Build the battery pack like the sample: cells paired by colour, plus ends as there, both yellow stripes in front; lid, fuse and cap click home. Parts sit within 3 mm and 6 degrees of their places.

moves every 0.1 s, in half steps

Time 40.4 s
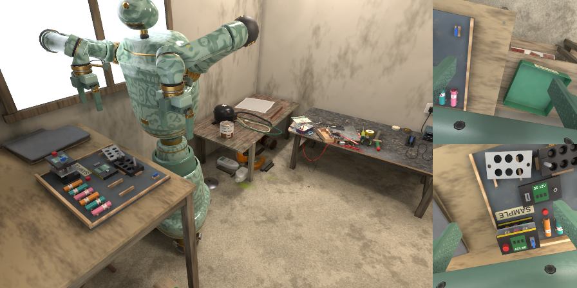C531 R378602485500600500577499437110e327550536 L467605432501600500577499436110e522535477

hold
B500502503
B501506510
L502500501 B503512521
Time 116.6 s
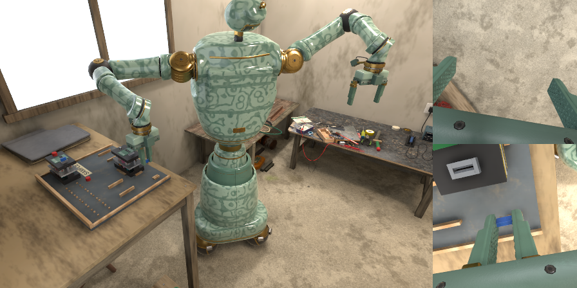C531 R433646451499600499563502578018e386571505 L645605494500600501598500520110e645534565

R429446534502504501500e493446577
R445458527
R466474516500502500500
R483488507
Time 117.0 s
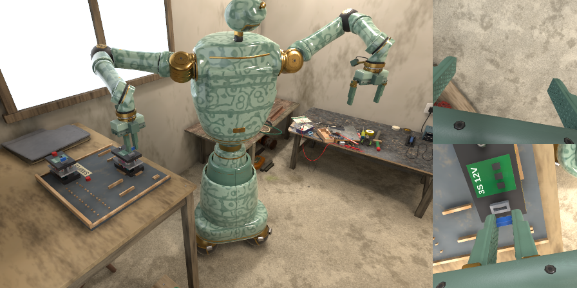C531 R420635457498600499565502576018e385562518 L645605495500600501598500520110e645535565

R493496502
hold
hold
R498504499
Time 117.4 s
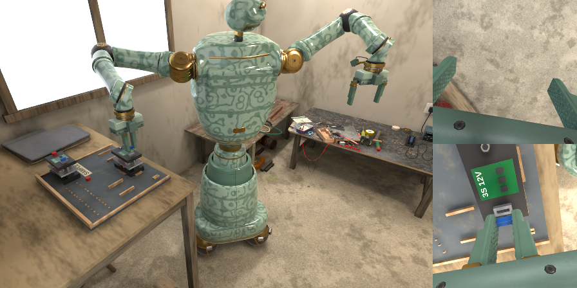C531 R418635457498600499565502576018e385561519 L645605494500600501598500520110e645534565

R496510499503498499500
R496516499
R498518499
R500518500
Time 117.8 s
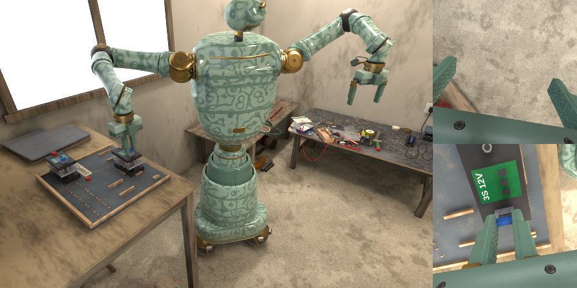C531 R418638457499600500564500577018e385562518 L645605494500600501598499520110e645534565

R500518500
R500520500
R498522499
R497522501
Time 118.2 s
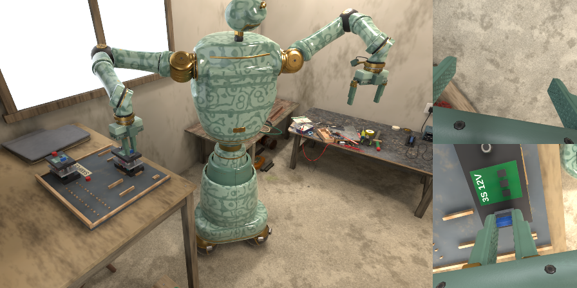C531 R418639457499600500564501577018e385562517 L646605495500600500598500520110e645534565

hold
hold
hold
R500508500
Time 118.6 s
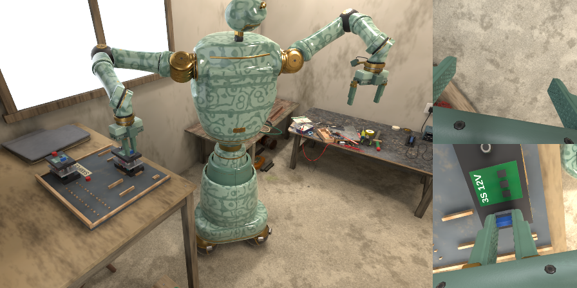C531 R418639457499600499564501577018e385562517 L646605495500600500598500520110e645535565

R500500500502500501510
hold
hold
R499498502
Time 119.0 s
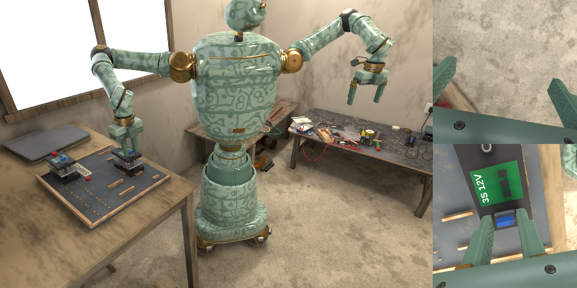C531 R418640457499600500564501577028e385563517 L645605494500600501598499520110e645535565

R499496502
R500484500
R498472499
R490462497
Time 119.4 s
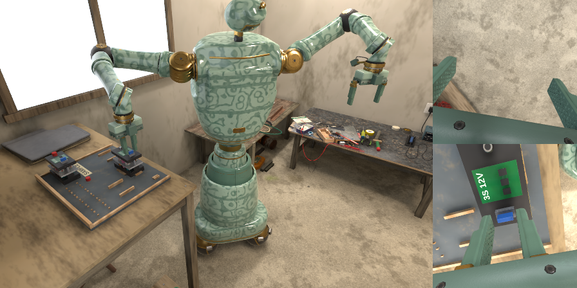C531 R417636457499600500564501577028e385562518 L645605494500600501598499520110e645534565

R477462493498502499500
R448486484498508499500
R420514475500510500500
R406534473500510500500
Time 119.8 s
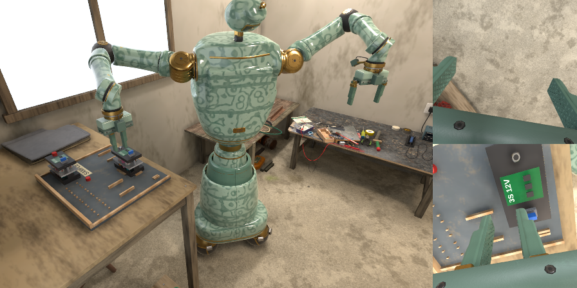C531 R407633453499600500567501574028e385560520 L646605495500600500598500520110e645534565

R398540470500512500500
R398540470500514500500
R403540470500512500500
R414546473499510502500
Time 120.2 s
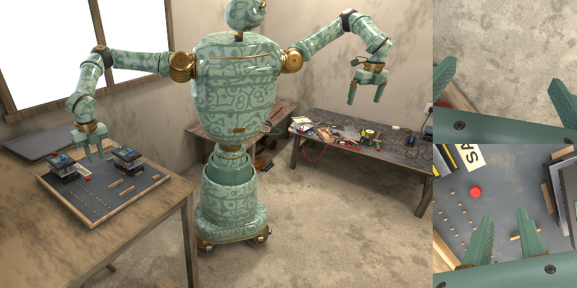C531 R386642446501600500574499567028e385564515 L645605495500600500598500520110e645535565

R431550478499508502500
R460544487
R484534497
R498518499
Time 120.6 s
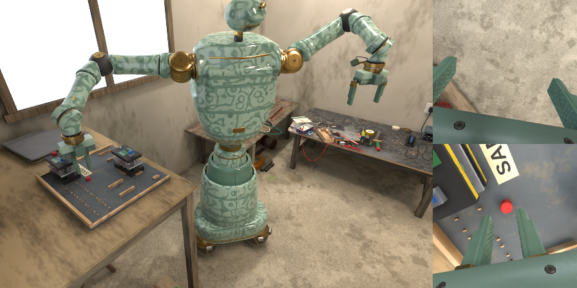C531 R376650443500600500576499565028e385568510 L645605494500600501598500520110e645535565

hold
hold
R499500502
R499502502
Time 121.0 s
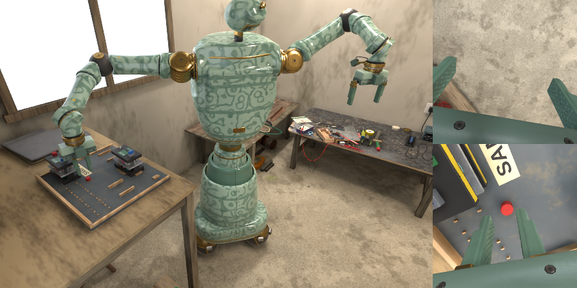C531 R376652443500600500576500565028e385568509 L645605494500600501598500520110e645534565

R501512503498500499500
R504524501
R504532501498502499500
R501534503
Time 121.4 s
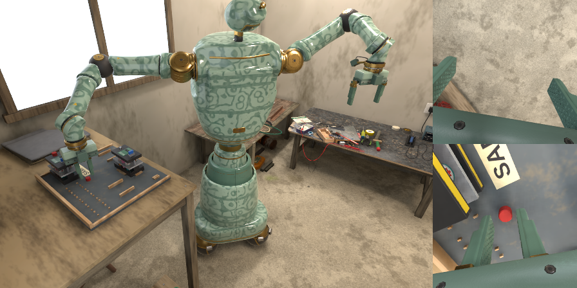C531 R377657443500600499577501564028e385570509 L645605494500600501598500520110e645534565

R501526503
R502518501
R500508500
hold
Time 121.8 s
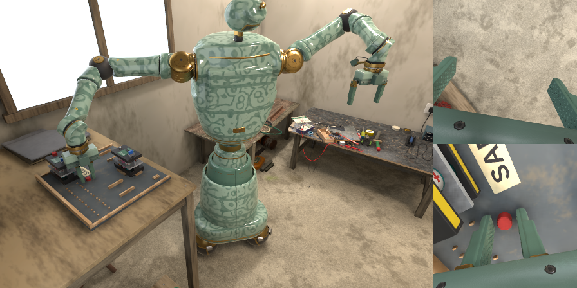C531 R377661444500600499577501564028e385571507 L645605494500600501598500520110e645534565

hold
R500498500500500500472
hold
hold
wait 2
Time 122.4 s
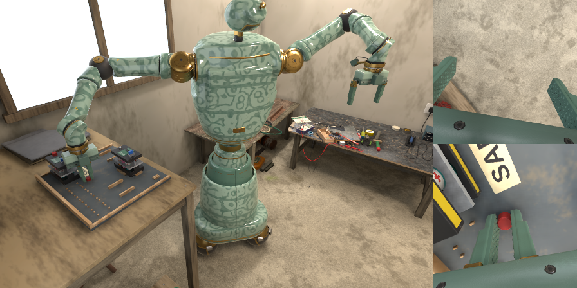C531 R377661443500600499577501564016e385571507 L645605494500600501598500520110e645534565

R501488503
R503474505
R508452509e497486524
R518436516
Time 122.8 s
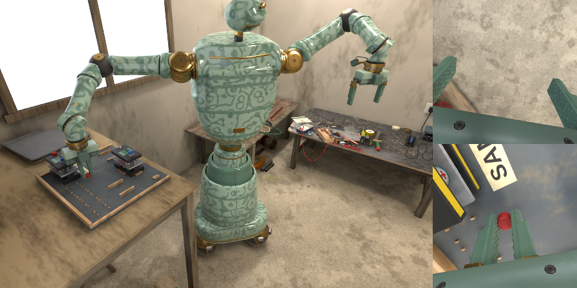C531 R378655444500600499577501564016e385569510 L645605494500600501598499520110e645535565

R532434531
R548444547
R562456561
R571466568
